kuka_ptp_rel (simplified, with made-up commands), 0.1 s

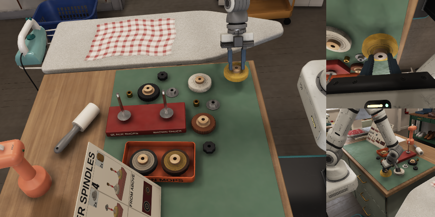R joints 37 27 128 32 48 27, 384 -130 94, 0 49 -87, -100 0 0, 33. Torso joints 600. Base. Camera 542 739 903, 10 -64 -76, -99 -3 -10

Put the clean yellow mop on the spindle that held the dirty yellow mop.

PTP_REL {A1 -2.34, A2 -0.91, A3 -1.57, A4 0.23, A5 1.52, A6 2.93}
GRIP(0.0)
